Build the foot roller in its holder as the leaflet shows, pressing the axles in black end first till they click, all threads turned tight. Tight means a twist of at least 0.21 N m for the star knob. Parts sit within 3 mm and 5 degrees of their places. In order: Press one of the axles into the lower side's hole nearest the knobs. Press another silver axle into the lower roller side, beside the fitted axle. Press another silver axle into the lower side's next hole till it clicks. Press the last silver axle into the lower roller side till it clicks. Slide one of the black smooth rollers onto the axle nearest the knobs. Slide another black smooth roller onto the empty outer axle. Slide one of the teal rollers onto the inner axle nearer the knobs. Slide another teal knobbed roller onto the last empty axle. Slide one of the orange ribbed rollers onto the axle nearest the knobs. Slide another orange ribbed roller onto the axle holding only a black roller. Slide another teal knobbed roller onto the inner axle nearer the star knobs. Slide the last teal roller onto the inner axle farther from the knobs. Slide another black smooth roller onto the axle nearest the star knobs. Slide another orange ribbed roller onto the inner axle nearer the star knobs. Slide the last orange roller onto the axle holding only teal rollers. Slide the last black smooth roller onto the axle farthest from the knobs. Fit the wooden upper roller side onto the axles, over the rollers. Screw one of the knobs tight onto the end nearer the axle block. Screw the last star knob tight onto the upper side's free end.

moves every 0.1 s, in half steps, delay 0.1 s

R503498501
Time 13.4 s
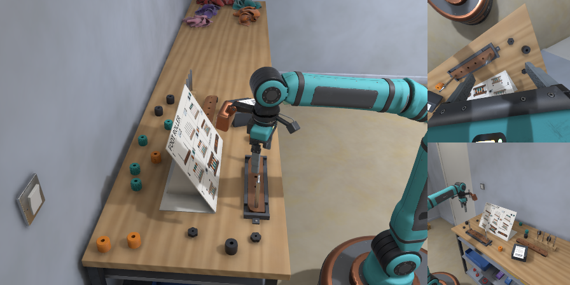C535 R534676478500600500462500407110

E504510
E513535
E525568
E535598
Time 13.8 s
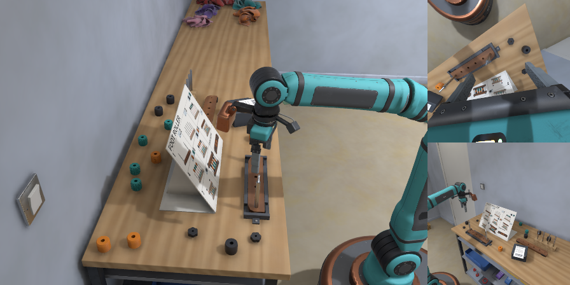C535 R534676478500600500462500407110

E541612
E539607
E530582
hold
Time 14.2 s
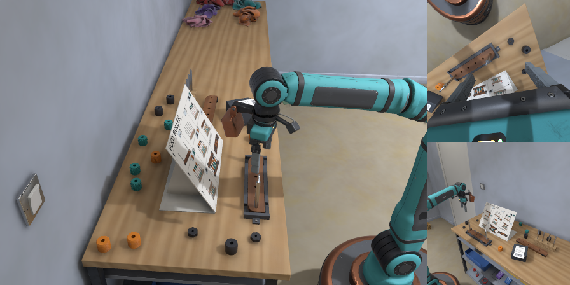C535 R534676478500600500462500407110

hold
hold
hold
hold
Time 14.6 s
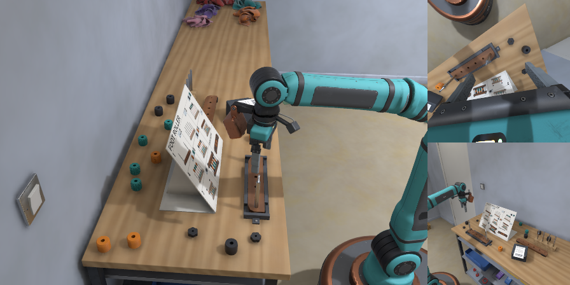C535 R534676478500600500462500407110

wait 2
B502499500
B511496500
B525491500
B539487500
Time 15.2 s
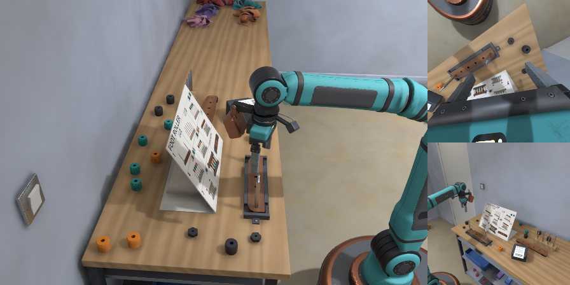C535 R533676478500600500462500407110

B549483500
B554481500
B554481500
B549484500
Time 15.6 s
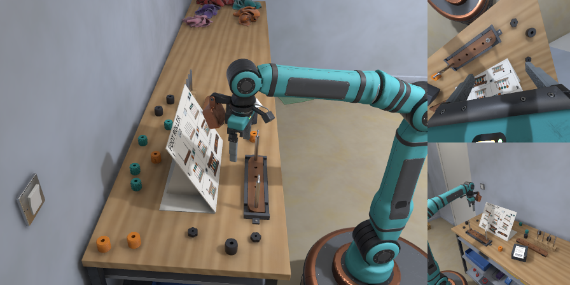C535 R517676493500600500462500407110

B539487500
B527491500
B513495500
hold
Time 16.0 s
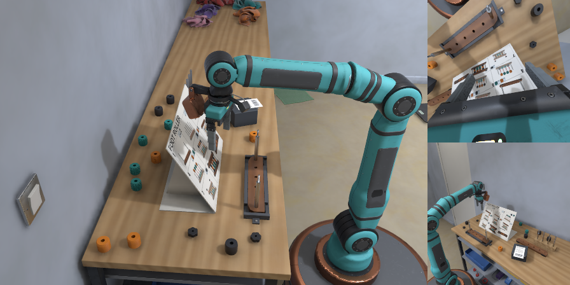C535 R503676505500600500462500407110

hold
hold
hold
hold
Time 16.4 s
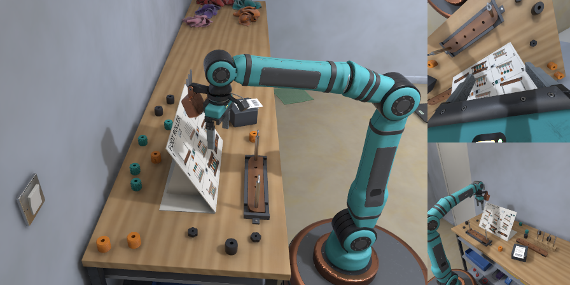C535 R503676505500600500462500407110

hold
R499496535500498500495
R495496571500496500490
R490494608500494500500
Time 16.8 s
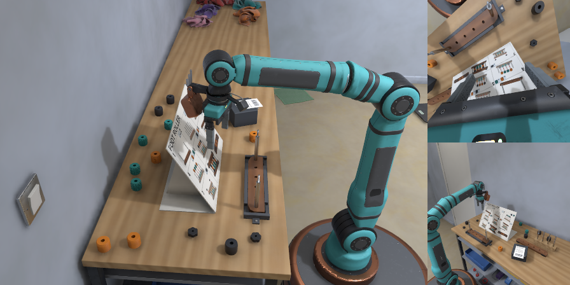C535 R503676506500600500462500407105

R489494625500494500494
R489494633500492500500
R489492636501492502494
R489492638501492502500
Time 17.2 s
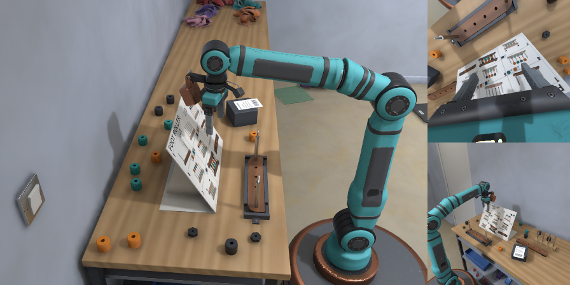C535 R500675525501600499466500406094

R489492637503492501494
R485496638502492499500
R484498638502492499494
R482502638502492499500
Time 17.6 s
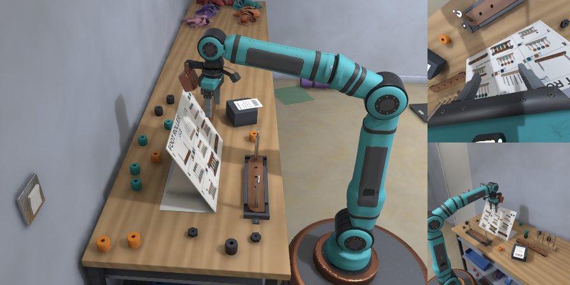C535 R498675548500600499470499405082

R481506637502492501494
R479510635502492501500
R474514634502492501494
R471518632502492499500
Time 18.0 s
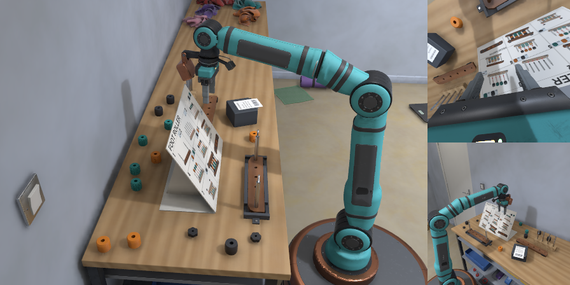C535 R494676571500600499475499403070

R467522632502492500494
R465528630500492500500
R465530627500492500494
R463534624502492500500
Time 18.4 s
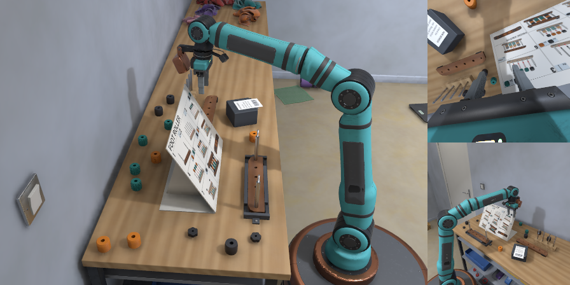C535 R489679593500600499479499402058

R459538622502492500494
R458542622502492502500
R456544621500492502494
R457544619502492500500
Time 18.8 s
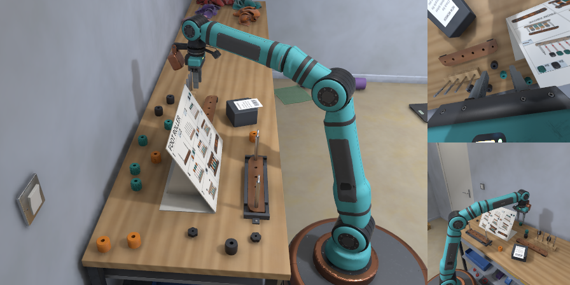C535 R482686614500600499484500401046

R455544620502492500494
R454544618502492500500
R456542616500494500496
R458540610500494500500
